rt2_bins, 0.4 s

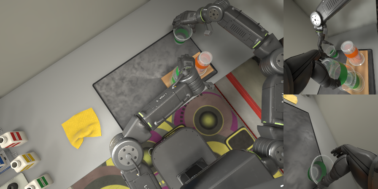R 660 -313 144, 0 0 -100, 78 63 0, 81, tips 13 -11 103, 18 89 104, 3 90 105, -11 90 103, -23 88 86. L 485 -174 226, 0 0 -100, -75 66 0, 57, tips 13 -5 104, 17 -74 105, 3 -75 105, -10 -69 102, -23 -70 92. Base. Camera 388 95 1025, 14 -7 -99, -57 -82 -2

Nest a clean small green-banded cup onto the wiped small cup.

0 128 128 128 128 128 128 0 128 128 128 128 128 128 128 128 128 128 128 128 128 128 128 128 128 77 130 125 128 122 128 128 128 128 128 128 128 128 128 128 128 128 128 128 128 128 128 128
